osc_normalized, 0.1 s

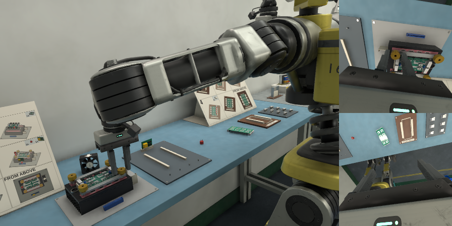R 298 -286 362, 0 0 -100, 0 -100 0, 110. L 368 400 80, 0 0 -100, 13 99 0, 31. Base. Camera -232 709 428, 73 -62 -28, -66 -75 -7

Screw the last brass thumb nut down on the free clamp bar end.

[0.000, 0.000, 0.000, 0.000, 0.000, 0.000, -1.00, -0.002, 0.000, 0.004, 0.000, 0.002, 0.357, 0.44, 0.000, 0.000, 0.000]
